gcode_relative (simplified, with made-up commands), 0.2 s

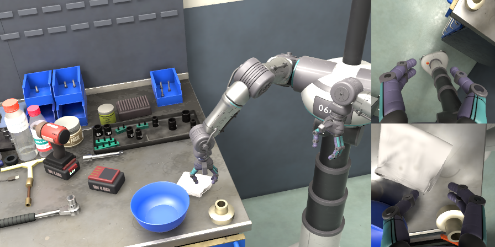R 352 -288 54, -6 -3 -100, -60 80 1, 39, tips 0 -25 96, 8 25 97, -8 25 97. L 260 30 232, 22 -13 -97, -35 -94 5, 45, tips 0 29 96, 8 -27 97, -8 -28 97. Camera 1176 256 985, -66 -48 -58, -55 83 -7

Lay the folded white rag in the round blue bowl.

T1 G91 G1 X-1.5 Y-5.4 Z-0.5 A-2.3 B1.5 C7.4 S37.1
T1 M100 (thumb) 0.0 -0.8 -1.0
T2 G91 G1 X0.0 Y0.0 Z0.0 A0.0 B0.0 C0.0 S45.4
